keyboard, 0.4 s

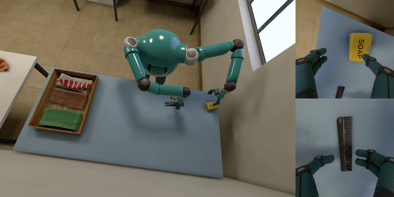R 355 1077 406, 0 100 0, -3 0 100, 47, tips 0 -33 130, 12 31 130, -12 31 130. L 674 1041 444, -1 100 -1, 17 -1 -99, 90, tips 0 54 146, 12 -53 147, -12 -53 147. Base. Camera 1117, 9 92 38, 99 -10 0

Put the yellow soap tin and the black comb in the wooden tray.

R> f4 L> d4 f4 s15 q1
